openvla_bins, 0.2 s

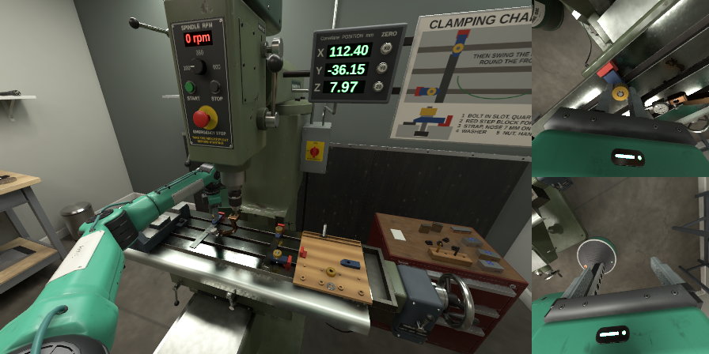R 538 168 42, 0 91 41, 85 22 -48, 110. L -225 173 872, 0 91 41, 40 38 -83, 29. Base. Head 32 24. Camera 552, 0 -91 -41

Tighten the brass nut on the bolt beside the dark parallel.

128 128 128 128 128 128 255 128 128 128 127 206 164 0 128 128 128 128 128
